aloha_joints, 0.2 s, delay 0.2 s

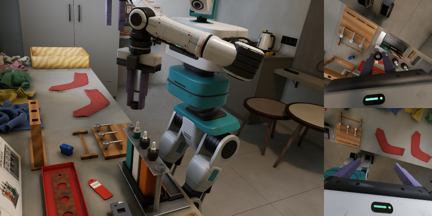R joints 149 56 -108 106 130 -112 52, 330 -282 1194, 0 0 -100, 0 -100 0, 128. L joints 101 42 -84 100 -80 101 90, 456 191 1023, 0 -1 -100, -51 86 -1, 31. Torso joints 345. Base. Camera 844 889 1362, -53 -75 -40, -84 53 10
[1.756, 0.735, -1.462, 1.744, -1.392, 1.769, 1.573, 0.24, 2.605, 0.985, -1.880, 1.845, 2.276, -1.959, 0.913, 1.00, 0.345, 0.000, 0.000, 0.000]

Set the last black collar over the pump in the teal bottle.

[1.770, 0.832, -1.529, 1.726, -1.410, 1.729, 2.314, 0.00, 2.604, 0.985, -1.880, 1.845, 2.275, -1.959, 0.913, 1.00, 0.345, 0.000, 0.000, 0.000]
